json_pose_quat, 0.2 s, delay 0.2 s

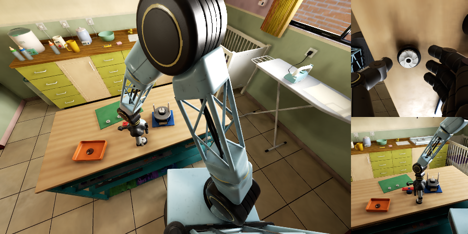R 409 406 56, 0 0 -100, 100 8 0, 64, tips 0 -45 176, 30 42 178, 0 42 178, -30 42 178. Camera 14 200 784, 61 -2 -79, -4 -100 0
{"arm": {"position": [0.409, 0.406, 0.056], "rotation": [0.001, 0.678, 0.735, -0.001], "gripper": 0.064, "thumb": [0.000, -0.045, 0.176], "index": [0.030, 0.042, 0.178], "middle": [0.000, 0.042, 0.178], "ring": [-0.030, 0.042, 0.178]}}

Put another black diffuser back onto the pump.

{"arm": {"position": [0.409, 0.407, 0.026], "rotation": [0.001, 0.678, 0.735, 0.000], "gripper": 0.060, "thumb": [0.000, -0.041, 0.175], "index": [0.030, 0.041, 0.178], "middle": [0.000, 0.041, 0.178], "ring": [-0.030, 0.041, 0.178]}}
